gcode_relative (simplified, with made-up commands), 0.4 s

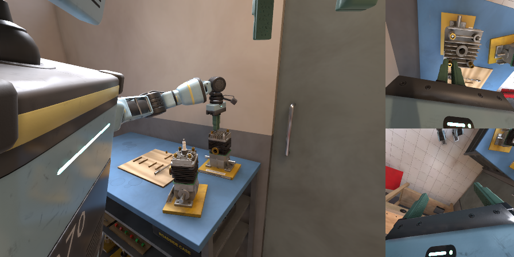R 358 -75 533, 0 0 -100, 0 100 0, 110. L 465 614 215, -1 0 -100, -71 -70 0, 9. Base. Camera 236 -255 489, 12 95 -30, 99 -14 -4

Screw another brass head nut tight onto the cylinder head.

T2 G91 G1 X0.8 Y0.3 Z0.0 A0.0 B0.0 C-44.4 S0.0
